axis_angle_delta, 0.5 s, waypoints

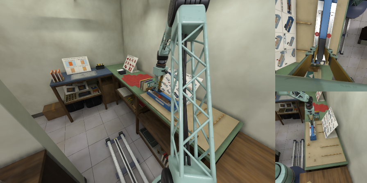R 674 -489 148, -1 0 -100, 2 100 0, 29. Base. Camera 56 162 648, 72 -45 -53, -53 -85 0

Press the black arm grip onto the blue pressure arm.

position: 0.0 0.0 0.0; rotation: 0.90 0.28 -0.32 0.1; gripper: 4.4
base: 0.0 0.0 0.0
